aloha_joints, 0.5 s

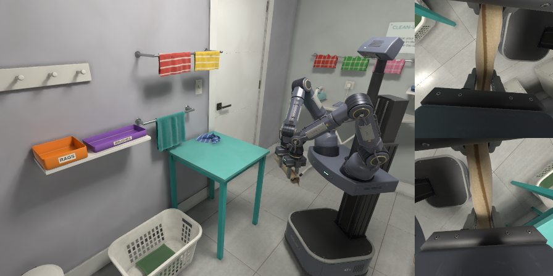R joints -22 44 7 104 -32 47 -36, 414 -20 83, -1 0 -100, 100 -2 -1, 29. L joints -10 38 10 110 -37 45 -44, 418 98 82, 0 0 -100, -100 2 0, 30. Torso joints 442. Base. Camera 1045 1133 796, -13 -91 -40, -99 14 1
[-0.168, 0.660, 0.173, 1.924, -0.640, 0.787, -0.774, 0.27, -0.384, 0.770, 0.131, 1.819, -0.557, 0.816, -0.622, 0.27, 0.442, 0.000, 0.000, 0.000]

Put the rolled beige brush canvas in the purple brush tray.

[-0.167, 0.659, 0.174, 1.924, -0.639, 0.789, -0.777, 0.24, -0.384, 0.769, 0.131, 1.819, -0.557, 0.817, -0.623, 0.23, 0.442, 0.015, 0.016, -0.043]
